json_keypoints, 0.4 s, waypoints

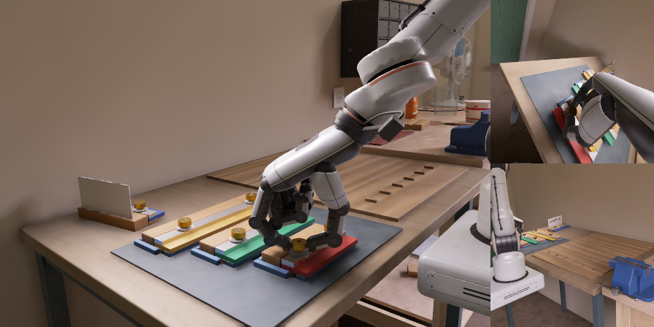R 305 383 35, 0 -1 -100, 87 49 -1, 8, tips 25 45 155, 25 86 157, 9 62 91, -14 58 82, -31 59 74. Camera -38 858 317, 67 -71 -24, -73 -68 -4
{"arm": {"points": [305.5, 384.1, 155.1, 293.1, 375.9, 35.2, 317.3, 389.7, 35.0], "thumb": [24.7, 44.5, 154.8], "index": [25.3, 85.9, 156.5], "middle": [9.1, 61.6, 91.3], "ring": [-14.3, 58.5, 81.9], "little": [-30.6, 58.8, 74.3]}}

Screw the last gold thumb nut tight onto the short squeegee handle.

{"arm": {"points": [305.6, 384.1, 155.1, 294.0, 376.5, 35.2, 316.4, 389.2, 35.0], "thumb": [24.9, 44.2, 154.4], "index": [25.3, 86.4, 156.0], "middle": [9.1, 63.2, 91.3], "ring": [-14.2, 59.2, 81.6], "little": [-31.0, 58.9, 73.8]}}
